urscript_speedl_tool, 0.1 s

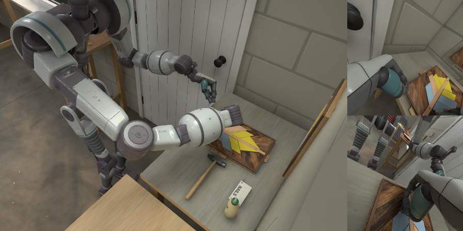R 210 1001 877, 9 98 18, -57 -10 82, 0, tips 24 47 133, 28 65 135, 9 55 82. L 241 966 1040, 24 58 -77, -87 -23 -44, 0, tips 20 -47 152, 27 -63 155, 9 -54 88. Base. Camera 1897, 2 73 69, 100 -3 0

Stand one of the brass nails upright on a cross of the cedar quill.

speedl(in_tool([-0.020, 0.012, -0.051, -0.10, 0.03, 0.20]), a=5) # right
rq_move(255) # right
set_thumb([0.000, 0.000, 0.000]) # right
set_index([0.000, 0.000, 0.000]) # right
set_middle([0.000, 0.000, 0.000]) # right
speedl(in_tool([0.000, 0.000, 0.000, 0.00, 0.00, 0.00]), a=5) # left
rq_move(255) # left
set_thumb([0.000, 0.000, 0.000]) # left
set_index([0.000, 0.000, 0.000]) # left
set_middle([0.000, 0.000, 0.000]) # left
set_base([0.000, 0.000, 0.00])
